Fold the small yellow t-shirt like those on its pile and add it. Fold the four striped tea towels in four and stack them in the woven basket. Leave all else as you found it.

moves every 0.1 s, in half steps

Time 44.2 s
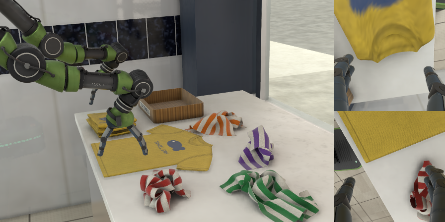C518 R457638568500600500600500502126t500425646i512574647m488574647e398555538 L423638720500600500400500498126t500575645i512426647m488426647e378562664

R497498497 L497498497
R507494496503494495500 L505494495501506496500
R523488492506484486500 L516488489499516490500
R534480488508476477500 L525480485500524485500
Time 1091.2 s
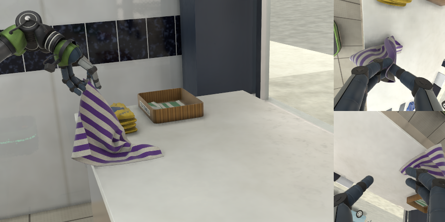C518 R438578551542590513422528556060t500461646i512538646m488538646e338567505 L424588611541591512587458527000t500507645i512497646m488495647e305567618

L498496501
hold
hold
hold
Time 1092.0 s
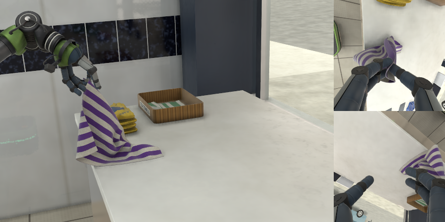C518 R437580552542590513423528557057t500463646i512537647m488537646e338566504 L425587611541590512586457527000t500507645i512497646m488495647e305567618

R480576516509510493500t500512498i500491499m500491499 L524456497499498498500
R478584517509510493500t500503500i500498500m500498500 L528450496499496498500
R478586517509512493500t500510498i500492499m500492499 L526450497
R478586519510512493500t500496501i500501501m500501501 L528448496499496498500
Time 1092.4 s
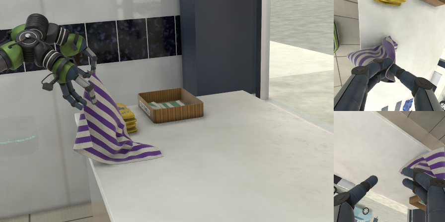C518 R435593554546587514427528562042t500471645i512530646m488530646e334565500 L429580611541590513586457528000t500507645i512497646m488495647e311567617

R476588519510512491500 L526450497
R474586520510510491500 L528448496499496498500
R470584525510510491500 L530448498
R464578529512512492500 L532446497499496498500
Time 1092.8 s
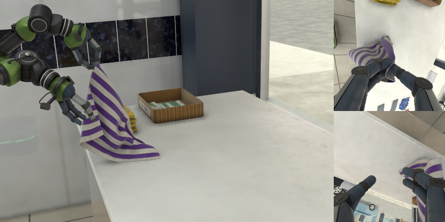C518 R431606558551584516433528568050t500466646i512533647m488533647e333565497 L434572610542590513585456530000t500507645i512497646m488495647e319567615

R462576534512514492500 L535444498499496498500
R458574537514514492500 L535444500498496499500
R458574537514514490500 L535444500498496499500
R458570535512512490500 L534448501
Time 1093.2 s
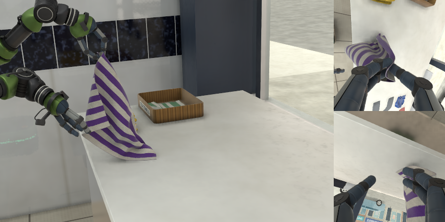C518 R425618564557580518439526575050t500466646i512533647m488533647e336565495 L440564610542590513584456532000t500507645i512497646m488495647e328566613

R470550525509510493500 L523462502
R481528514
hold
hold
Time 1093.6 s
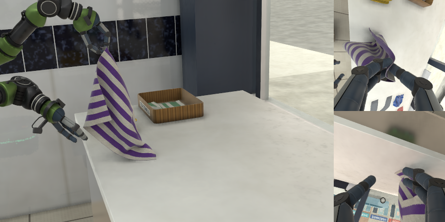C518 R423623566559579518443525578050t500466646i512533647m488533647e338565496 L443561610542590513584456533000t500507645i512497646m488495647e333565612

hold
hold
hold
hold
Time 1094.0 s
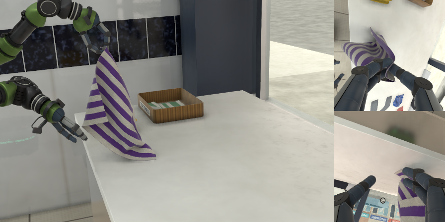C518 R422623566559579518443525578050t500466646i512533647m488533647e338565496 L443560610542590513584456533000t500507645i512497646m488495647e333565612

hold
hold
hold
hold
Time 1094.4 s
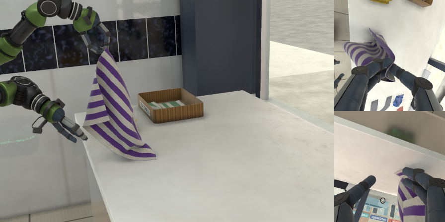C518 R423623566559579518443525578050t500466646i512533647m488533647e338565496 L443560610542590513584456533000t500507645i512497646m488495647e333565612

hold
hold
hold
hold
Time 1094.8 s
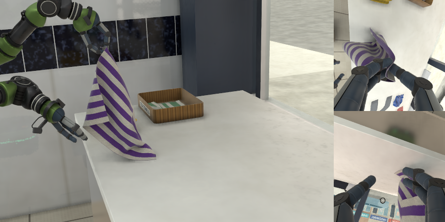C518 R423623566559579518443525578050t500466646i512533647m488533647e338565496 L443560610542590513584456533000t500507645i512497646m488495647e333565612

hold
hold
hold
hold
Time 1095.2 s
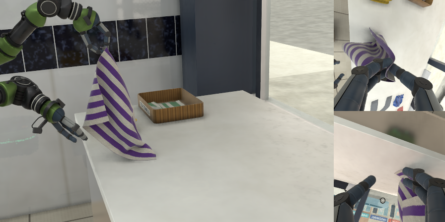C518 R423623566559579518443525578050t500466646i512533647m488533647e338565496 L443560610542590513584456533000t500507645i512497646m488495647e333565612

hold
hold
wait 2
R503494503504490501500t500497500i500504500m500504500
R508490506507480502500t500490500i500510500m500510500 L498498501500502500500
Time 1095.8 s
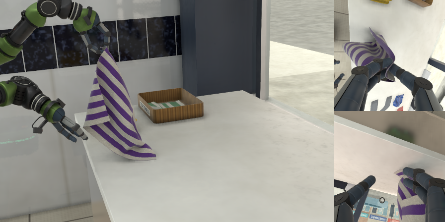C518 R423623566558579520441524577053t500464646i512534647m488534647e338565496 L443561610542590513584456533000t500507645i512497646m488495647e333565612

R512488507511472503500
R514488506511468503500 L498498499502504501500
R514486506513466503500 L498498499502504501500
R515486508511466503500 L498498499502506501500
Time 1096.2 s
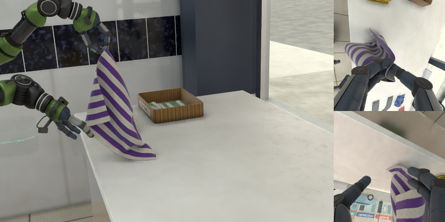C518 R425621568552578534428519567069t500456646i512542647m488542647e334564493 L443560610542590513585456531000t500507645i512497646m488495647e333565612

R515486508513466503500
R517484508513468503500 L498498501502504499500
R517484508513468503500 L498498501502504499500
R514486506511468503500 L498498501502506499500
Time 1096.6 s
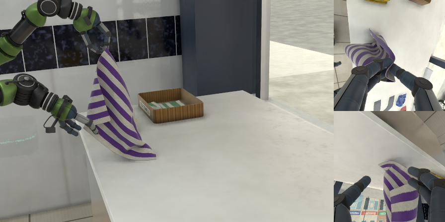C518 R428619570543577548417513554069t500456646i512542647m488542647e329563493 L443560610542590513585456528000t500507645i512497646m488495647e333565612

R515486508511468503500
R515486508511466503500 L498500501502506501500
R516486512513466503500
R516488514513468503500 L498500501502504501500
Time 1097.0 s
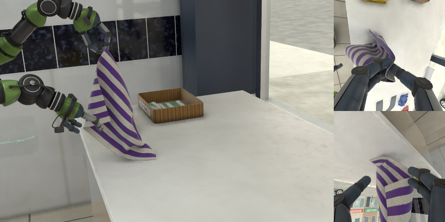C518 R430617571531574559408508539069t500456646i512542647m488542647e326563496 L443560610542590513586456525000t500507645i512497646m488495647e333565612

R515490517513468503500 L498498501502504499500
R515490517513468503500 L498498501502506499500
R516490518513468503500
R516490518513468503500 L496498501502506501500
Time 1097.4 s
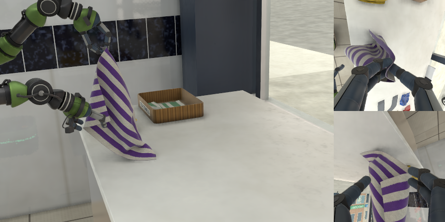C518 R432616574519570568403504523069t500456646i512542647m488542647e327564502 L443560610542590513587456523000t500507645i512497646m488495647e333565613

R514492519511466503500
R514490519511466501500 L498498501502504501500
R514492519511466503500 L498498499502504499500
R514490521513466503500 L498498499502506499500
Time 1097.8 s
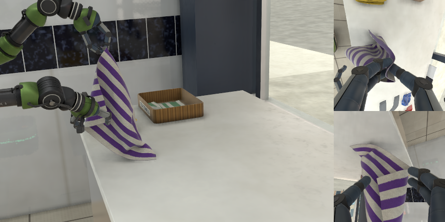C518 R434615577505566575400501506069t500456646i512542647m488542647e333566506 L443560610542590513588456520000t500507645i512497646m488495647e333565613

R512492521513466503500
R512490520513468503500 L496498501502504501500
R508492514509478502500
hold
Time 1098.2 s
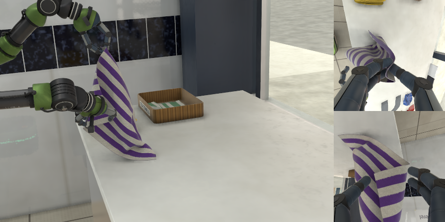C518 R436614580492562578400500490069t500456646i512542647m488542647e340567510 L443560610542590513588457518000t500507645i512498646m488495647e333565613

L498498499500502500500
R498498501500498500500
hold
hold
